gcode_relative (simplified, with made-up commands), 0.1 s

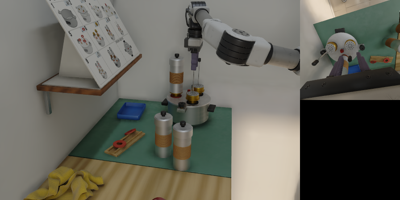R 728 -134 274, 1 -1 -100, -9 100 -1, 40. Base. Camera 466 1092 633, 33 -86 -38, -94 -35 -1

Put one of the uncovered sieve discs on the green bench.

G91 G1 X0.1 Y0.0 Z-0.4 A0.0 B0.0 C0.0 S0.3
